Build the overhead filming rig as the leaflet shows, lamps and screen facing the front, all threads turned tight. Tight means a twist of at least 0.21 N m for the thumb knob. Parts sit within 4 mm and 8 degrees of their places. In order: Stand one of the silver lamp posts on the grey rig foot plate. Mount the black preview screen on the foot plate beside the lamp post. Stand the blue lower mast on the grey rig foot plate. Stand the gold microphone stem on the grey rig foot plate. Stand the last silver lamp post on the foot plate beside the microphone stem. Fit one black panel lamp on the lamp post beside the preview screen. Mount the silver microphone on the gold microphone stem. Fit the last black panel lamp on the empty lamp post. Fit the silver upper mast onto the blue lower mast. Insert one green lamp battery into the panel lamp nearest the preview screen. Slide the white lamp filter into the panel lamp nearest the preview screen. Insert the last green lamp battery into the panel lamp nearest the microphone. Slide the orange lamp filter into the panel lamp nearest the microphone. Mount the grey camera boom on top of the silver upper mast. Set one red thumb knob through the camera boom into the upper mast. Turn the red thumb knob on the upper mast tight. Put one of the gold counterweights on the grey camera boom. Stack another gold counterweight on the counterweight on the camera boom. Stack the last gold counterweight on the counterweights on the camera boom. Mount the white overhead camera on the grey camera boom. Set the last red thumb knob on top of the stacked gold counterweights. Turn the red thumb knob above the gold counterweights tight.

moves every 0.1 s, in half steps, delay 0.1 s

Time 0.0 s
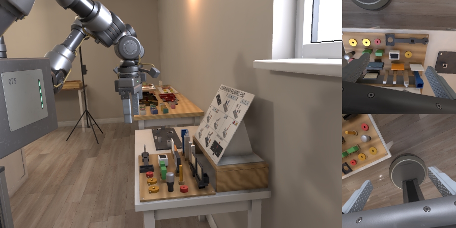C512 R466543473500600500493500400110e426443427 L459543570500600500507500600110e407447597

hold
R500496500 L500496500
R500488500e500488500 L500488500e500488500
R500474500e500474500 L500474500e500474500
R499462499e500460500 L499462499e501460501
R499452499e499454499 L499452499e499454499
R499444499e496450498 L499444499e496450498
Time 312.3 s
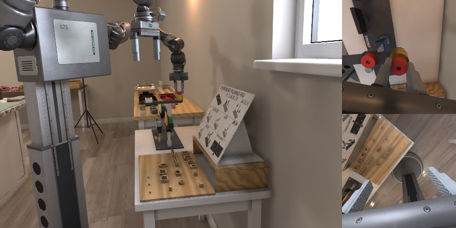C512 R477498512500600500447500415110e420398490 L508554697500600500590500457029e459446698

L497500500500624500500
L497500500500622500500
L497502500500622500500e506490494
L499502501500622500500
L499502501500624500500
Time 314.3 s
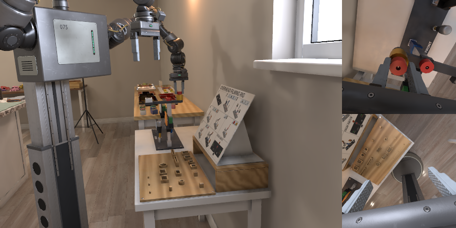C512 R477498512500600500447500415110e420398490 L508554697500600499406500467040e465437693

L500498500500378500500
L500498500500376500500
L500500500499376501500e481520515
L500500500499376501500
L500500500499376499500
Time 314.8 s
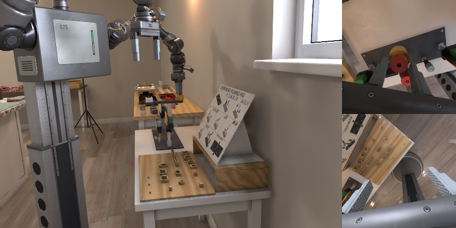C512 R477498512500600500447500415110e420398490 L508554697500600499480499402040e462442696

L500500500500376500500
L499500499500376500500
L500498497500376500500
L500498500500376500500
L499500501500374500500e487516510
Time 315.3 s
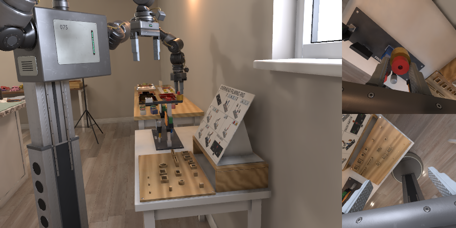C512 R477498512500600500447500415110e420398490 L508554697501600500574499433040e459444698

L499500501499376499500
L499500501499376499500
L500498500499376501500
L499500499499376501500e493518507
L499500499500378500500
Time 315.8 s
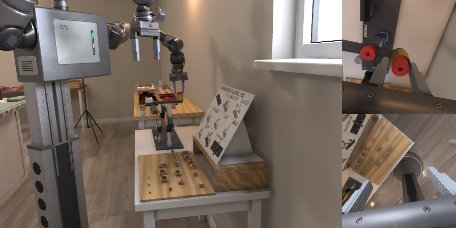C512 R477498512500600500447500415110e420398490 L507554697501600500595499530040e457448700

L500500500500376500500
L500498500499376501500
L500500500499376499500e494518506
L500500500499376499500
L499500499500376500500
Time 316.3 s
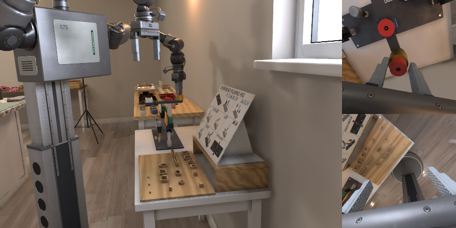C512 R477498512500600500447500415110e420398490 L508554697501600501522499598040e455452701

L497500500499376501500
L499500499499382501500e496516504
L500498500499422499500
L500498500500466500500
hold
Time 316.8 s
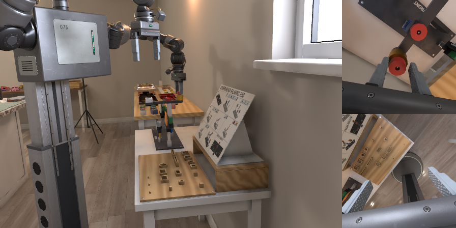C512 R477498512500600500447500415110e420398490 L507554697500600501448500586040e454455702

L500500500500500500500
hold
hold
L499500499500518500489
L499500499500542500500
L499500499500576500500
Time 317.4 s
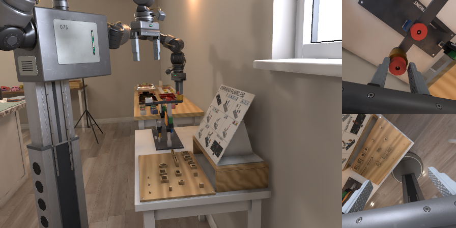C512 R477498512500600500447500415110e420398490 L507554697500600501459500591032e454454702

L500500500500604500495
L499500499501620501500e507490496
L499500499501624501500
L499500499501624501500
L497500500500626503500
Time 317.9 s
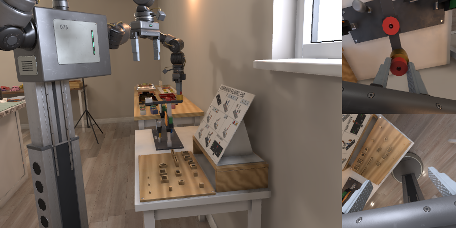C512 R477498512500600500447500415110e420398490 L508554697501600501550499587031e456451701

L497500500500624503500
L499500499499624501500e509490495
L499500499499624501500
L499500499499624501500
L497500500501624501500
